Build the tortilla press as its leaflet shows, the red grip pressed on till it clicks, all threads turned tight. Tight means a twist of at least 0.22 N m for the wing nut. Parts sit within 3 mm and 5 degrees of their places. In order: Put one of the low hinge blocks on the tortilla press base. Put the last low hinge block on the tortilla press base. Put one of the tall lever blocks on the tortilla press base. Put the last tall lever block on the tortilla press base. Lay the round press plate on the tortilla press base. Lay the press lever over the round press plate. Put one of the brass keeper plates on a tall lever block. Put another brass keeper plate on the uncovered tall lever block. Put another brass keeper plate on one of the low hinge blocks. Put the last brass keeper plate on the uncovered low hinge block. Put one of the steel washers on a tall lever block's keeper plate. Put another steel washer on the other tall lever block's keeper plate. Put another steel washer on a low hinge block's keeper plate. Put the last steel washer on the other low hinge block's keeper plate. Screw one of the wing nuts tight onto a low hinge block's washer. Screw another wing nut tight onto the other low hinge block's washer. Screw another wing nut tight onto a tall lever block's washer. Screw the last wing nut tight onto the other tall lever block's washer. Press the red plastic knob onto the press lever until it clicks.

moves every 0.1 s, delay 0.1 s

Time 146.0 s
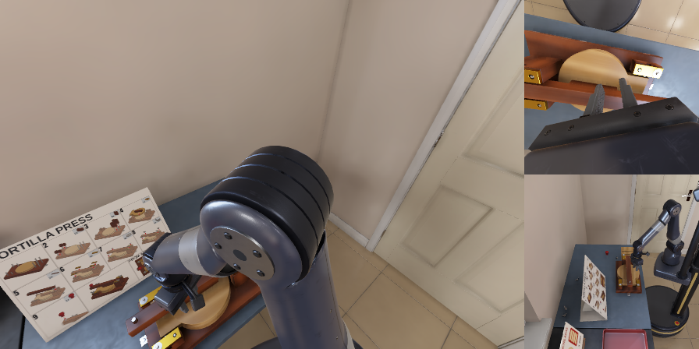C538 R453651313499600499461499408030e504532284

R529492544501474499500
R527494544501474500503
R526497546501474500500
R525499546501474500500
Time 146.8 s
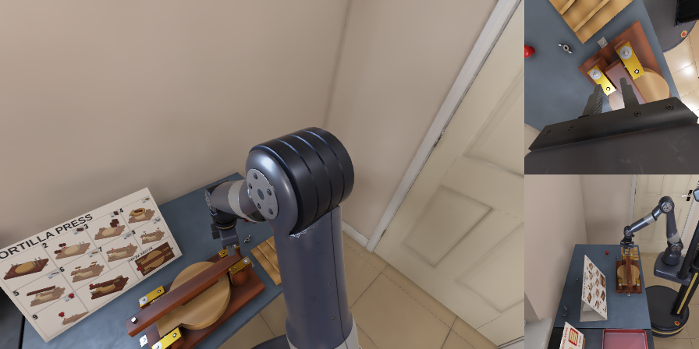C538 R476648351500600500537500407033e510534299

R516517547501476500500
R514523544501478500500
R511531539501481500500
R508537533501484500500
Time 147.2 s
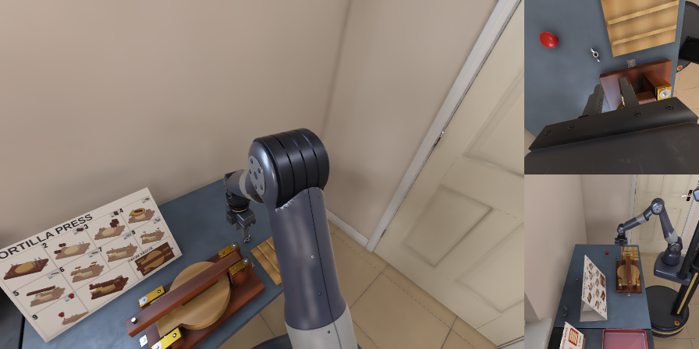C538 R482654369500600499564499423033e509542315

R506539523501489500500
R503536513501494500500
R502525505501497500500
R501514501
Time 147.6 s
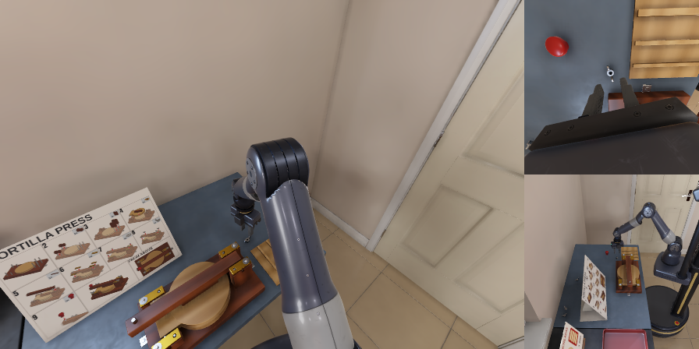C538 R485670382500600499579499438033e507553328

hold
R500501499
hold
hold
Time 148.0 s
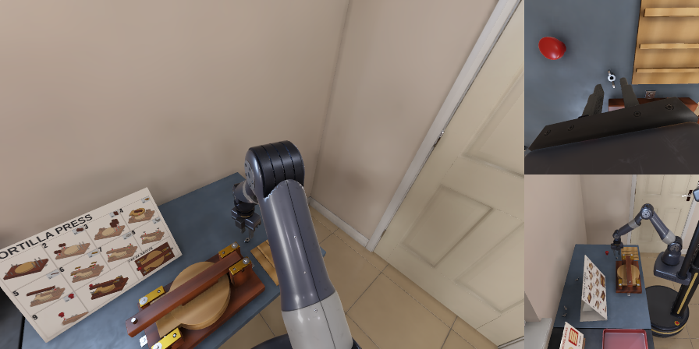C538 R486675383500600500580500440033e506555330

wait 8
R501508499
R501517498
R501522498
R500520499
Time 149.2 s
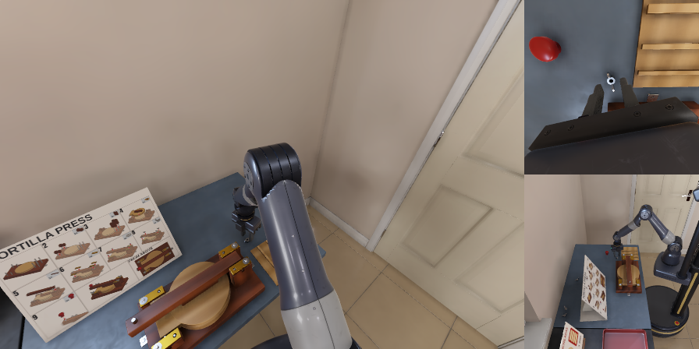C538 R486679382500600499580500440033e505557332

R501515499
R501509499
hold
hold
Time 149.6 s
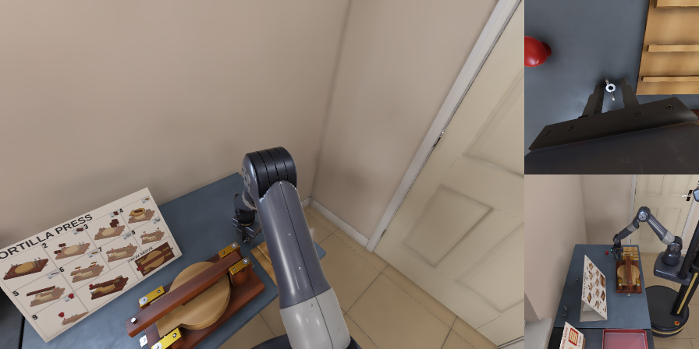C538 R486687382500600499580500440033e504561335

R501499500501500500475
hold
hold
hold
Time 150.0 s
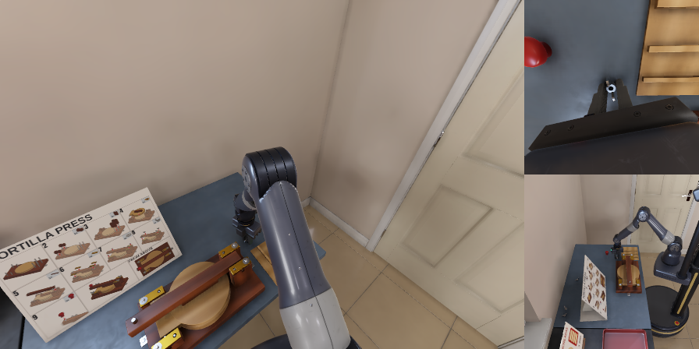C538 R486687382500600500580500440016e504561335

R500500499
hold
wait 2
R500487499
R500473497
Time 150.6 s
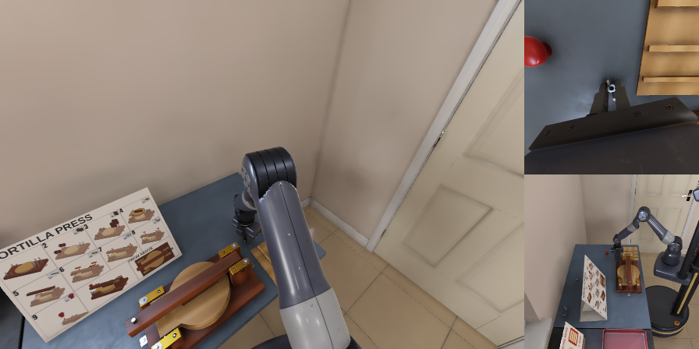C538 R485687382500600500580500440015e504561335

R498460494500499500500
R495452489500497500500
R491450483500496500500
R487453477499495500500
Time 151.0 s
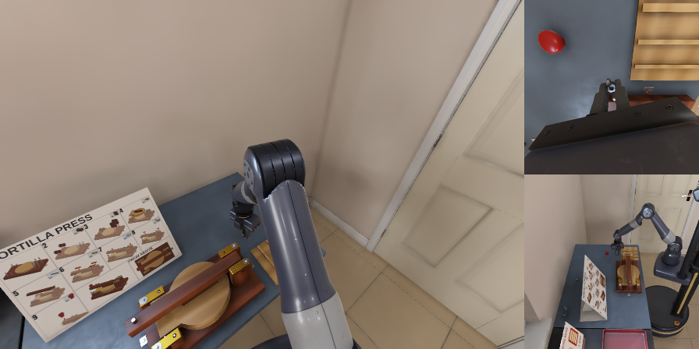C538 R484671380500600501581500441015e506551326

R483459470499493500500
R480464464500491500500
R478470459500490500500
R477477457499490500500
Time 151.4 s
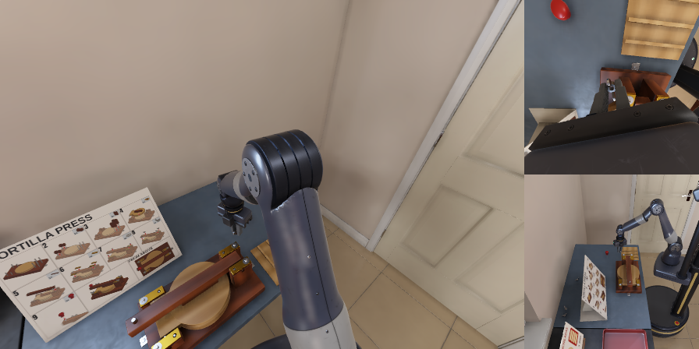C538 R477652367500600501587500450015e507540310

R475484455499490501500
R474489453499489501500
R474493453499489500500
R474496452499489500500
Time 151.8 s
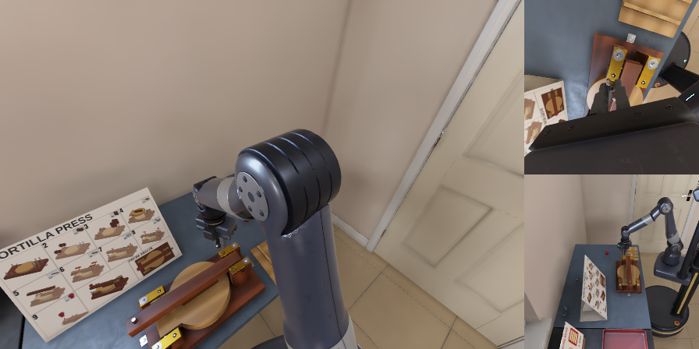C538 R466645348500600501593500464015e507534297

R474500452500489501500
R474504453500488501500
R474507453499488500500
R474509454499489500500
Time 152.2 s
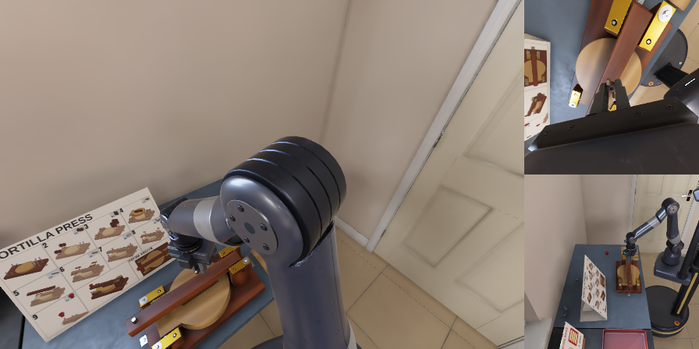C538 R454644327500600501598500481015e505532288

R474513454499489501500
R474516454499489501500
R475519455500490500500
R476522457500490500500
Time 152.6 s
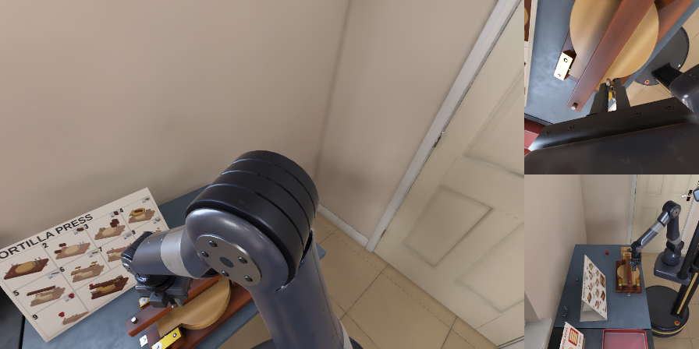C538 R442650307500600500600500498015e498533283

R480526464499491501500
R485527473499494501500
R492522485499497501500
R497514495
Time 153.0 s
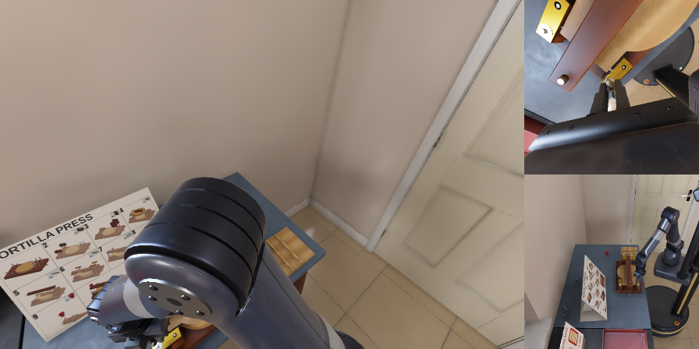C538 R433660291500600500599500511015e487538279

R501506500
R501502500
hold
hold
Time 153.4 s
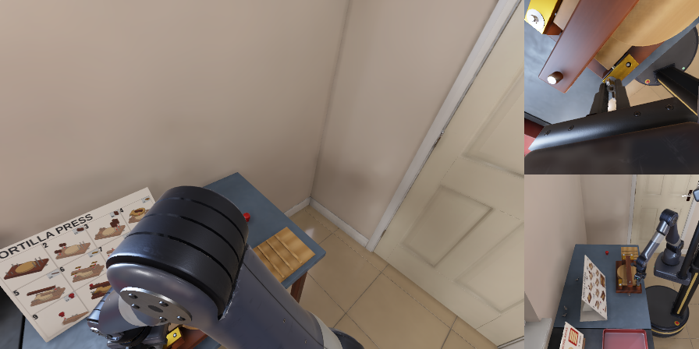C538 R432664290500600500599500512015e484540279

hold
hold
R501499501
hold
R501500501
hold
hold
R501499500
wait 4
R501500500501499500500
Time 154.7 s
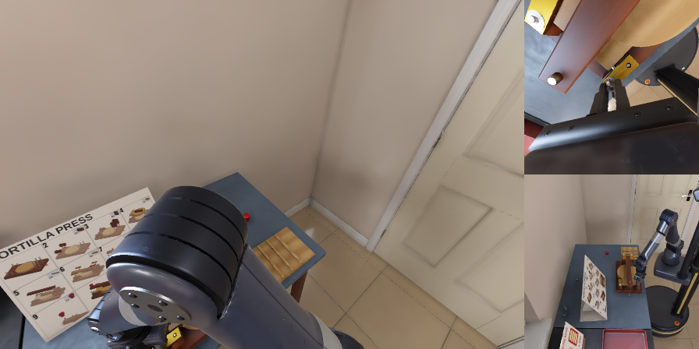C538 R432664290500600500599500512015e483540279

R501501500
R501503500
R501503500
R501503500
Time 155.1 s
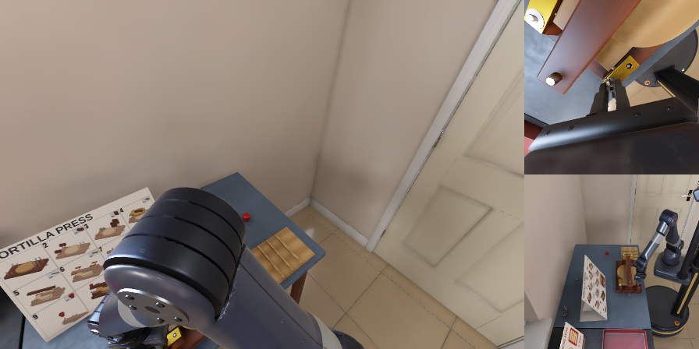C538 R432665290500600501599500512015e483540279

R501503500500504500500
R501501500500521500500
R501501500500540500500
R502501500500548499500
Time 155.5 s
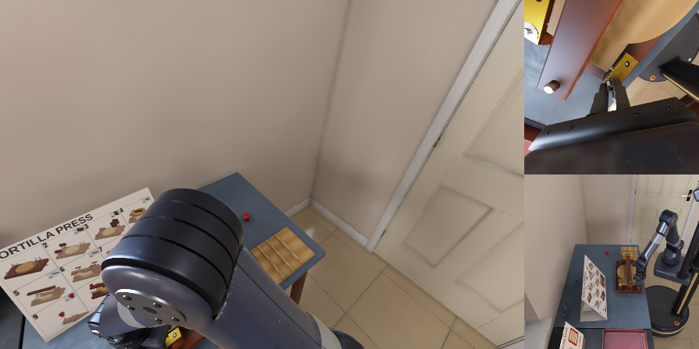C538 R432666290500600501600500490015e482541279

R502501500500550499500
R502501500500550500500
R502501500500550500500
R502501500500550499500
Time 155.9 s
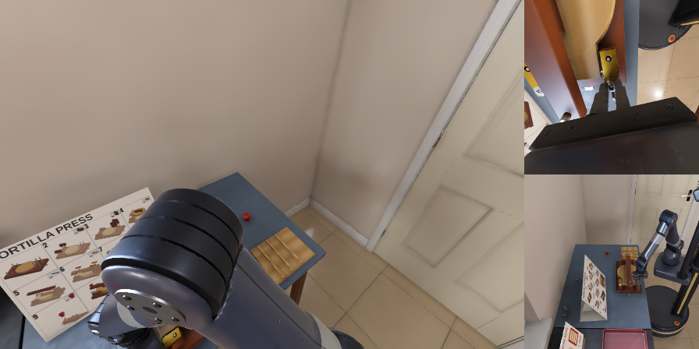C538 R432666290500600501573500432015e482541279

R502501500500551499500
R502501500500551500500
R502501500499551500500
R502501500499551500500
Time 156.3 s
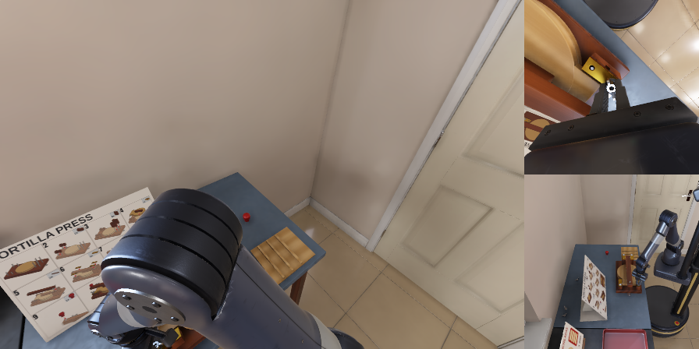C538 R432666290500600500497500400015e482541279

R502501499500547500500
R502501499500529500500
R502501499499510500500
hold
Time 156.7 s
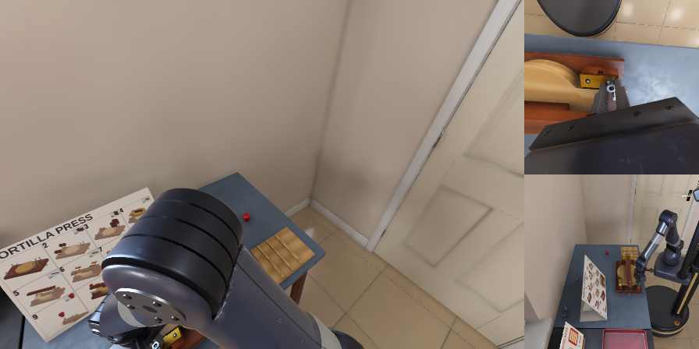C538 R432666290500600500446500416015e482541279

hold
R501499500500500500500
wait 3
R501499500500500500525
hold
hold
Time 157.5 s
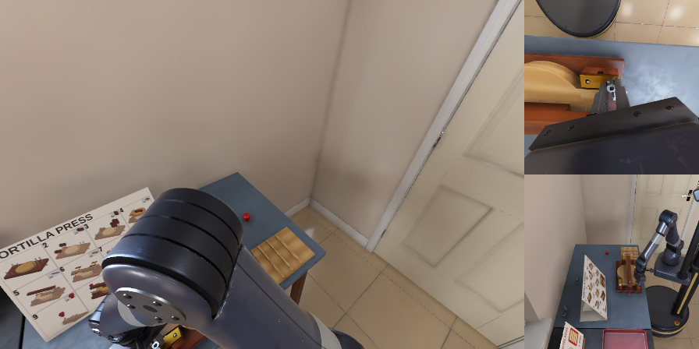C538 R432666290500600500446500416015e482541279

hold
hold
hold
hold
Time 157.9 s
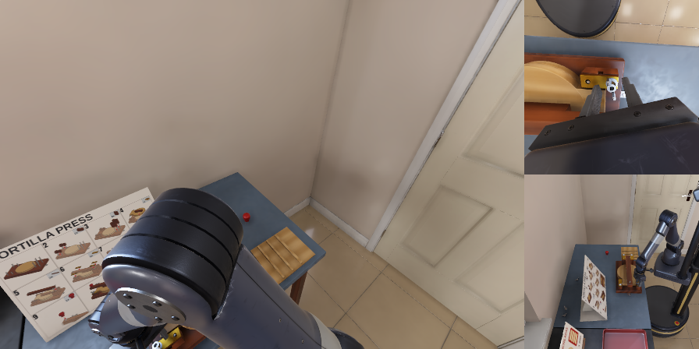C538 R432666290500600500446500416040e482541279

R500495498
R500489496
R505490494
R511496491
R509499484
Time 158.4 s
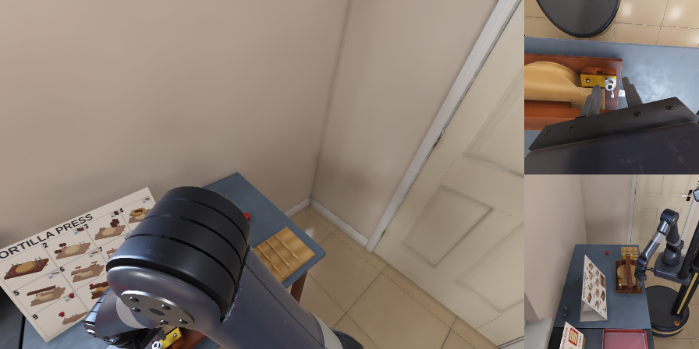C538 R433663288500600500446500416040e485539278

R503500478
R493500480
R483500485
R475500497
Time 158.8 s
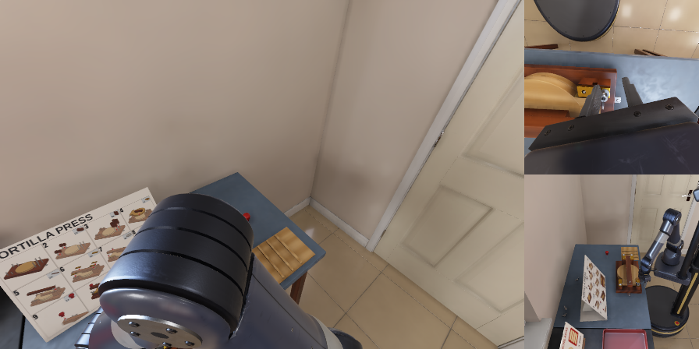C538 R433663281500600500446500416040e485538274

R473500511
R482500521499500500500
R495500525
R509500522
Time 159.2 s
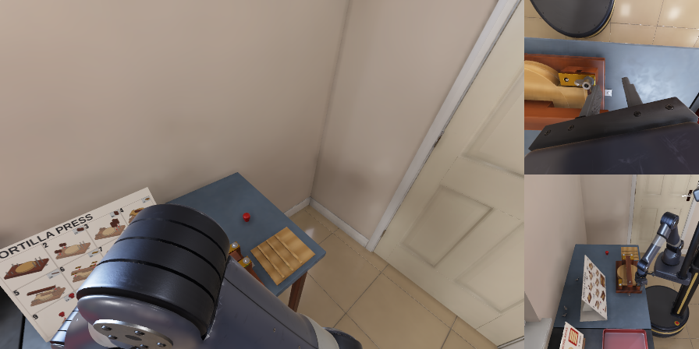C538 R423663284501600499446500416040e479542276

R519499516
R526499503
R529499490
R522500480
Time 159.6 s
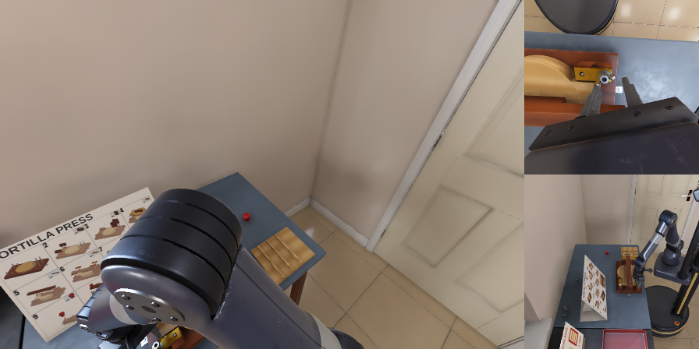C538 R428663290500600499445499416039e483540279

R508500475
R493500478
R483500485
R476500498
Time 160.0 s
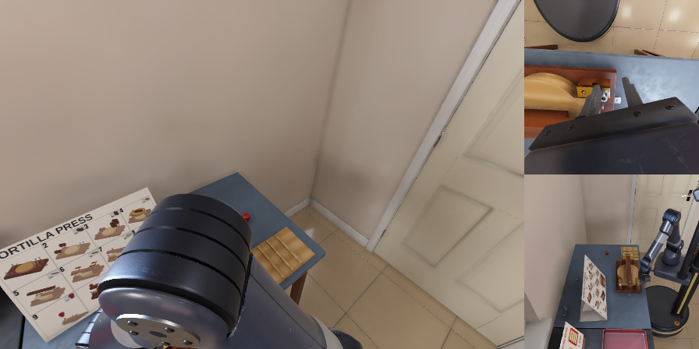C538 R433663281500600500446500416040e485539274

R473500511
R482500521
R494499525
R509499522
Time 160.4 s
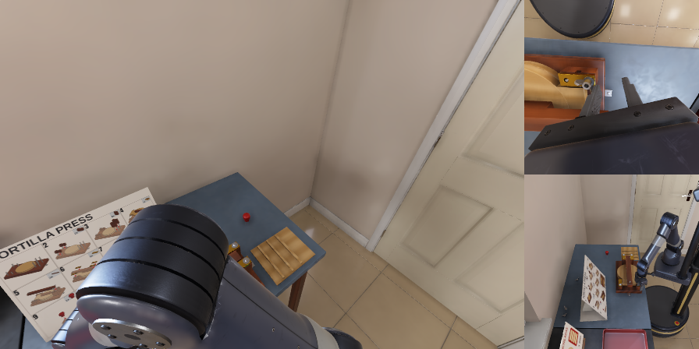C538 R423663284501600499446500416040e479542276

R519499515
R526499503
R529500490
R522500480
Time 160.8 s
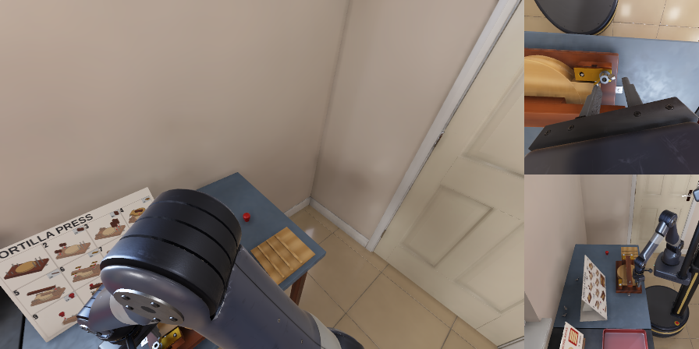C538 R429663290500600499446499416040e483540279

R509500475
R493500478
R482500484
R476500497
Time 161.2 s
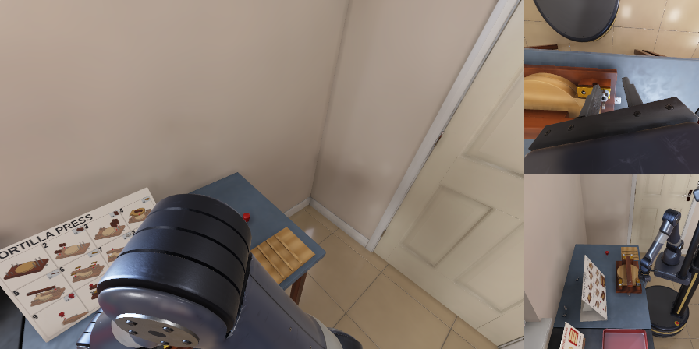C538 R433664281500600500446500416040e484539274

R473500511
R482500521
R494499525
R509499522
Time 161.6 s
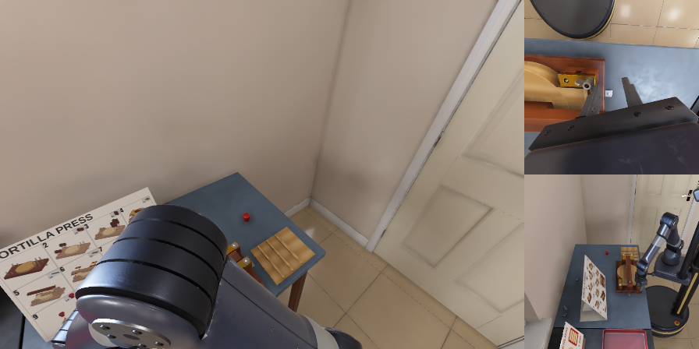C538 R423664284501600499445500416040e479543276

R519499516
R526499503
R529500490
R521500480
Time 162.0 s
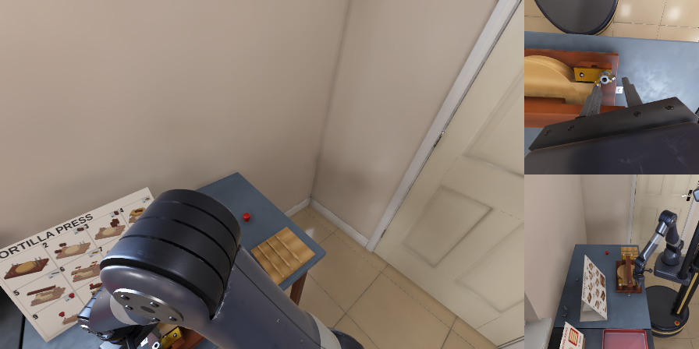C538 R430664290500600499446499416039e483540279

R507499475
R493500478
R483500485
R476500497
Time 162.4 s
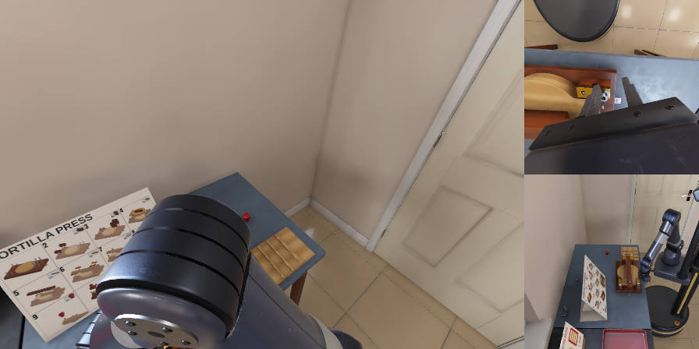C538 R433664281500600500446500416040e484539274

R473500511
R482500521
R494499525
R509499522
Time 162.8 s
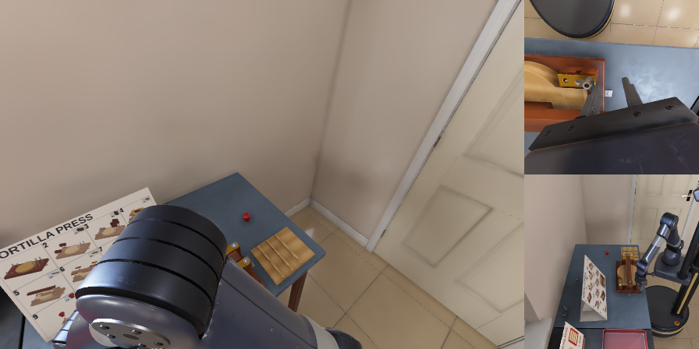C538 R423664284501600499446500416040e479543276

R519500516
R527500503
R529499489
R521499480
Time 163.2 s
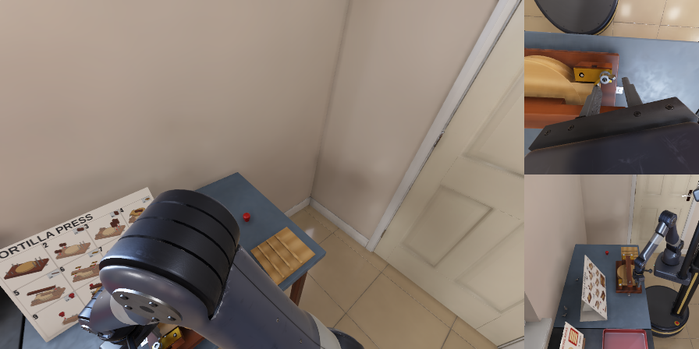C538 R430664290500600499446499416039e482541279

R508500475
R493500478
R483500485
R476500498
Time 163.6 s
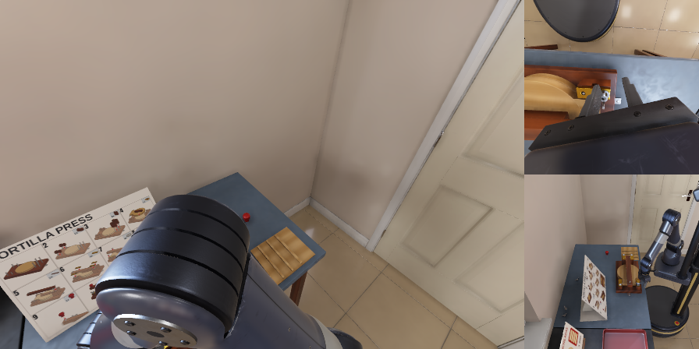C538 R433664281500600500446500416040e484539274

R474500511
R482500518
R493499518
R501494511
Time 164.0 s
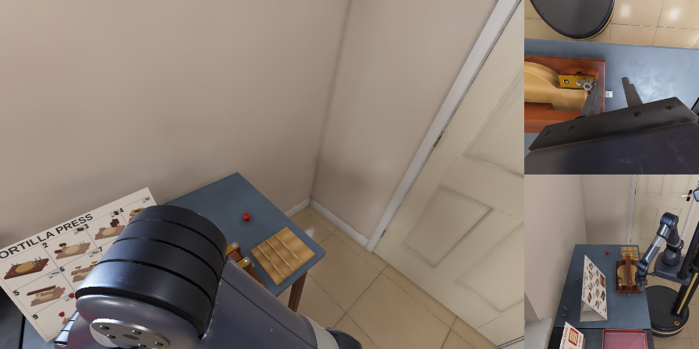C538 R424664284501600499446500416040e479543276

R503488505
R515489507501507500500
R529496512501514500500
R524509510500517500500
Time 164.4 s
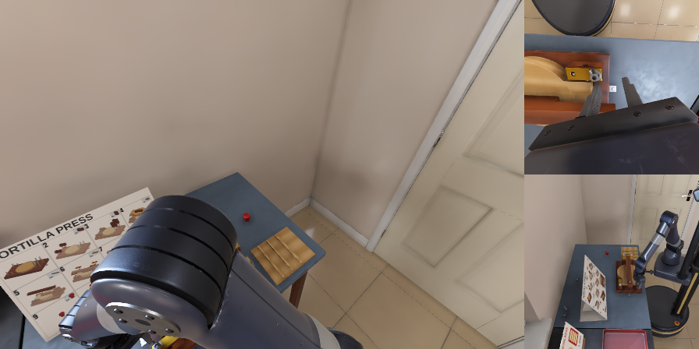C538 R426661287501600500442500419040e482541278

R511520504500518500500
R503518501500512500500
R501507500
R501500500500501500500
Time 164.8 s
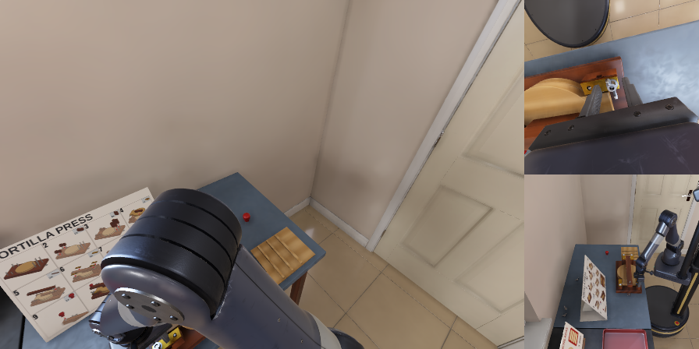C538 R432667290500600500426500433040e481541279

R501499500500500500467
hold
hold
hold
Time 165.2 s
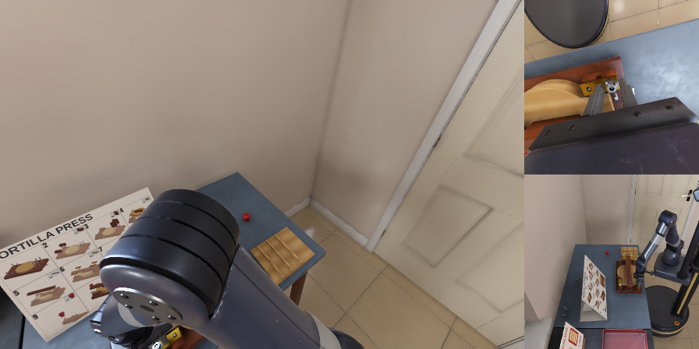C538 R432667290500600499425500434026e481541279

hold
hold
hold
hold
R501500500500520500500
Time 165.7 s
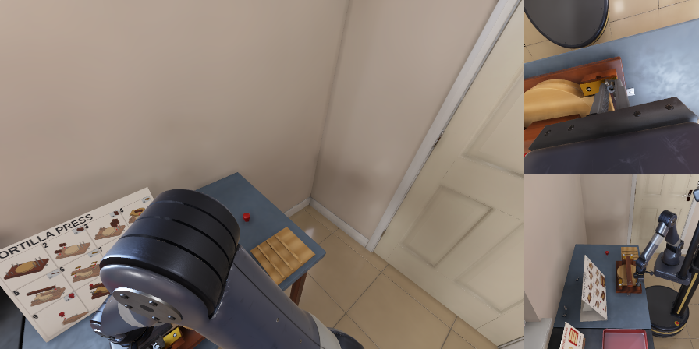C538 R432667290500600499425500434014e481541279

R501500500500538500500
R501500500500541500500
R501500500500538500500
R501500500500532500500
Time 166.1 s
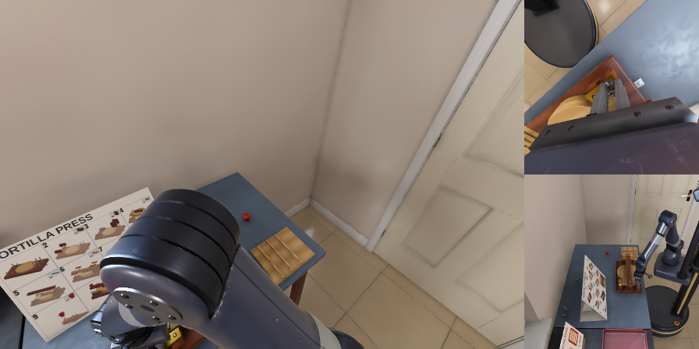C538 R432667290500600499404500473014e481541279

R501500500500527500500
R501500500500521500500
R501500500500518500500
R501499500500516500500
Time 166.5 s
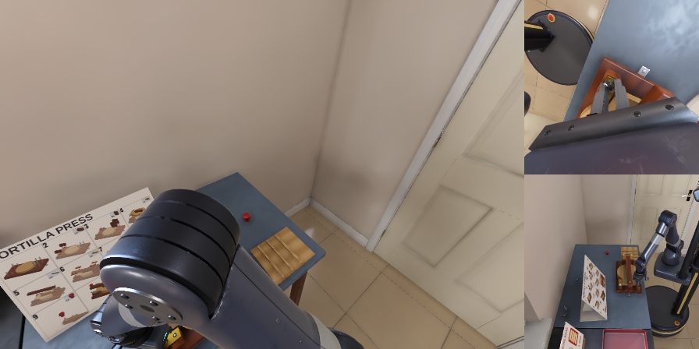C538 R432667290500600499402500517014e481541279

R501499500500516500500
R501499500500516500500
R502499500500516500500
R502499500500516500500
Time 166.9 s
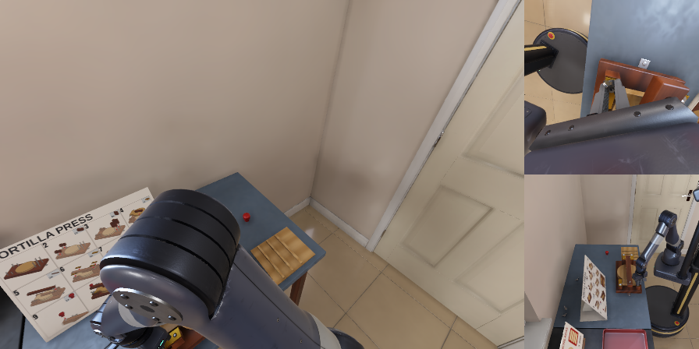C538 R432667290499600500409500541014e481541279

R502499500500517500500
R502499500500517500500
R502499500500516500500
R502499500500512499500
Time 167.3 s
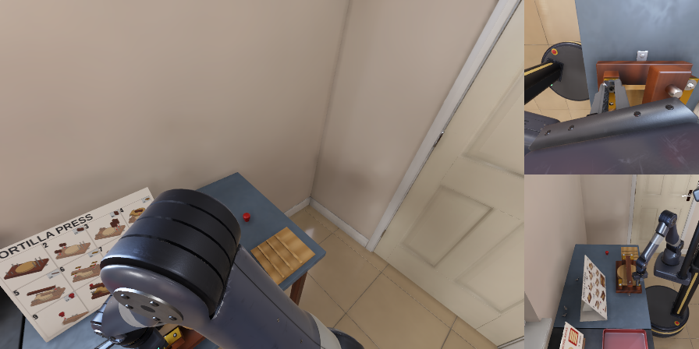C538 R432667290499600500421499561014e482541279

R502499500500508499500
R502499500500507500500
R502499500500506500500
R502499500500506500500
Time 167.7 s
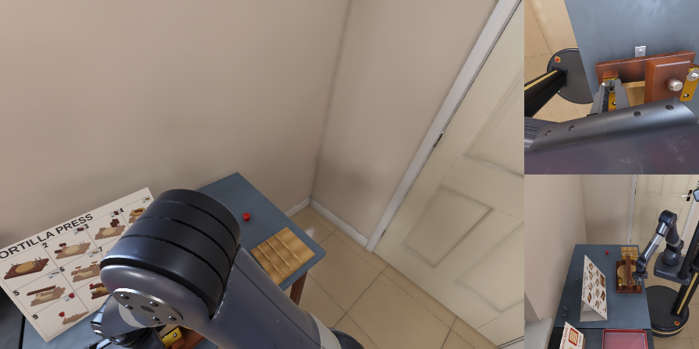C538 R432667290499600500428499570014e482541279

R502499500500507500500
R502499500500507500500
R502499500500506500500
R501499500500500500500
